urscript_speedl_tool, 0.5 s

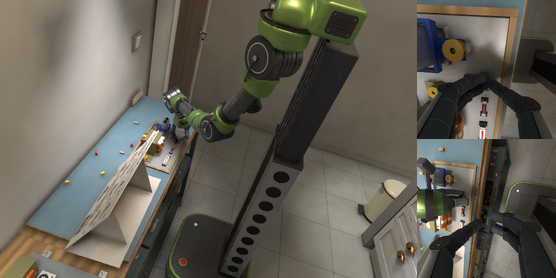R 192 839 1124, -33 94 8, 94 33 2, 14, tips 0 -16 146, 12 15 147, -12 15 147. L 49 967 1159, -6 100 1, 96 7 -27, 4, tips 0 12 145, 12 -8 146, -12 -11 147. Base. Camera 1021, 13 62 77, 98 -21 0

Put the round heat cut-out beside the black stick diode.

speedl(in_tool([0.000, 0.000, 0.000, 0.00, 0.00, 0.00]), a=5) # right
rq_move(227) # right
set_thumb([0.000, 0.000, 0.000]) # right
set_index([0.000, 0.000, 0.000]) # right
set_middle([0.000, 0.000, 0.000]) # right
speedl(in_tool([0.000, 0.002, 0.009, 0.00, 0.00, 0.01]), a=5) # left
rq_move(255) # left
set_thumb([0.000, 0.000, 0.000]) # left
set_index([0.000, 0.000, 0.000]) # left
set_middle([0.000, 0.000, 0.000]) # left
set_base([0.000, 0.000, 0.000])
